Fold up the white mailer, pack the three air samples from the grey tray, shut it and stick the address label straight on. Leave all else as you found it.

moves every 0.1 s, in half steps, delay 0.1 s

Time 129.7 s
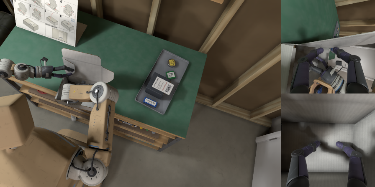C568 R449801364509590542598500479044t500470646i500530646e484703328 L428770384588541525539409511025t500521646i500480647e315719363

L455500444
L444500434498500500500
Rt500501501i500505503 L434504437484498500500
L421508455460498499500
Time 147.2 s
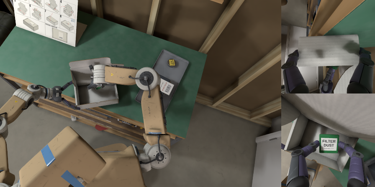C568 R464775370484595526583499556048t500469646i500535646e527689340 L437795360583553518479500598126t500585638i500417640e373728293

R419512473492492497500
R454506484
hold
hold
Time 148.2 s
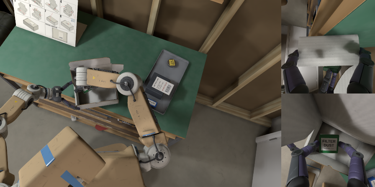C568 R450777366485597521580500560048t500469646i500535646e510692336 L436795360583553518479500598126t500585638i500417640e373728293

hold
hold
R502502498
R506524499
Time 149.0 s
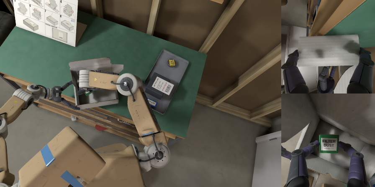C568 R451787367485597521580500560048t500469646i500534646e510698337 L436795360583553518479500598126t500585638i500417640e373728293

R502554496
R502538498
R502524498
R502510498
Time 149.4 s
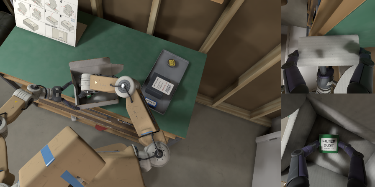C568 R451799367485597521580500560048t500469646i500534646e508706337 L436795360583553518479500598126t500585638i500417640e373728293

hold
R502498496
hold
hold
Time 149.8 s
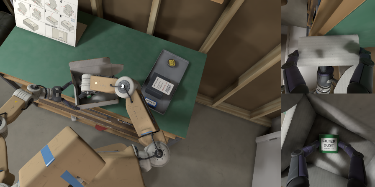C568 R451800367485597521580500560048t500469646i500535646e508707337 L436795360583553518479500598126t500585638i500417640e373728293

hold
hold
R501498496
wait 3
Rt500511497i500481496
Rt500499500i500499500
Rt500498500i500502500
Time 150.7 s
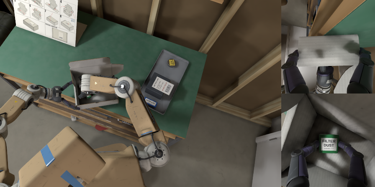C568 R451800367485597521580500560049t500469646i500535647e508707337 L436795360583553518479500598126t500585638i500417640e373728293

Rt500497500i500504500
Rt500489500i500510500
Rt500485500i500513500
Rt500490500i500514500
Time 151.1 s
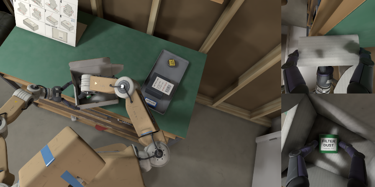C568 R451800367485597521580500560058t500463646i500538646e508707337 L436795360583553518479500598126t500585638i500417640e373728293

Rt500497500i500511500
Ri500507499
Rt500501500i500503499
Ri500497500
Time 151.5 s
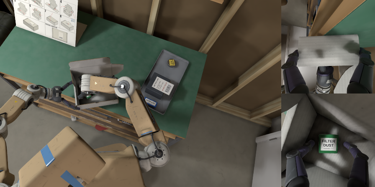C568 R451801367485597521580500560082t500454646i500553646e508707337 L436795360583553518479500598126t500585638i500417640e373728293

Ri500493501
Ri500493501
Ri500494500
Ri500495500
Ri500496500
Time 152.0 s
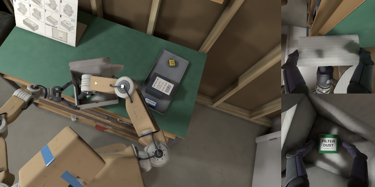C568 R451800367485597521580500560076t500454646i500547647e508707337 L436795360583553518479500598126t500585638i500417640e373728293

hold
hold
R502484498i500498500
R502460498
R502432498i500501500
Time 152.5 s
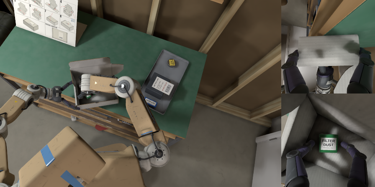C568 R451798367485597521580500560073t500454646i500544647e508706337 L436795360583553518479500598126t500585638i500417640e373728293

R502412496
R518410502500502500500
R547422510502506500500
R575444516504510502500
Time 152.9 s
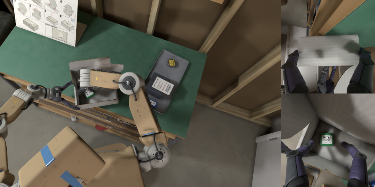C568 R452783367485596522581500559074t500454646i500544647e512695337 L436795360583553518479500598126t500585638i500417640e373728293

R600472521506514503500
R612488527508516501500
R612494527508518501500
R610494524508518501500
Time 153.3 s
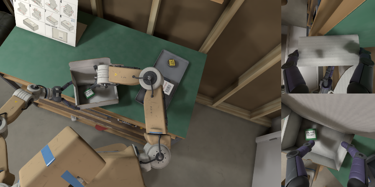C568 R475776373485595529587498550074t500454646i500545647e531690340 L436795360583553518479500598126t500585638i500417640e373728293

R614494525508516501500
R613494527508516501500
R610494526508516503500
R611496529508518501500e584504477
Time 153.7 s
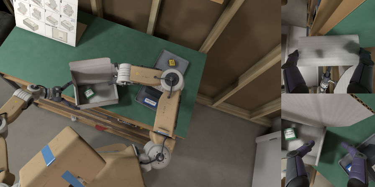C568 R499775379488592536592497539074t500454646i500545647e552690339 L437795360583553518479500598126t500585638i500417640e373728293

R605500532508518501500
R604502540508516501500
R603508544508516501500
R599512545508516503500
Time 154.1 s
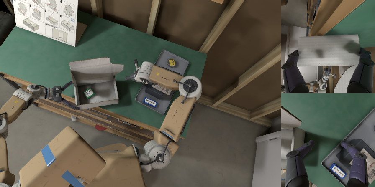C568 R523776388491590542596497527074t500454646i500545647e571692333 L437795360583553518479500598126t500585638i500417640e373728293

R596512551508516501500
R598514555510516501500
R592516552510516501500
R594516553510516501500
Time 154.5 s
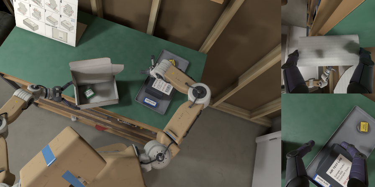C568 R544779399495588548599498515074t500454646i500545647e581698328 L437795360583553518479500598126t500585638i500417640e373728293

R596514555510516501500e506516499
R592514554510516503500
R592514554510514503500
R586514550510514501500
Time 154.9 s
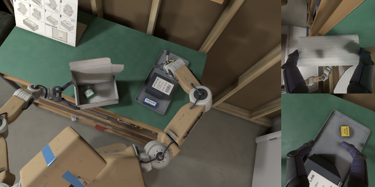C568 R565784412499585553600499503074t500454646i500545647e584702326 L437795360583553518479500598126t500585638i500417640e373728293

R577510546508514501500
R554506533506510501500
R521498513
hold
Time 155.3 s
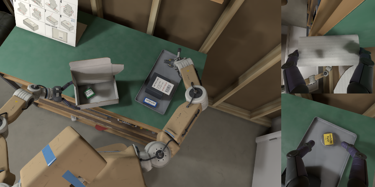C568 R580786420503583556600500495074t500454646i500545647e582707329 L437795360583554518479500598126t500585638i500417640e373728293

hold
R496496498
R496506503
R496524512 Lt500479508
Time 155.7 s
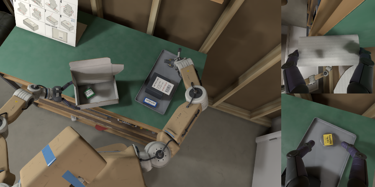C568 R580787421503582557600500494074t500454646i500545647e582707329 L437795360583553518479500598126t500585638i500417640e373728293

R496536516
R496536516
R496532512502500498500
R497526506
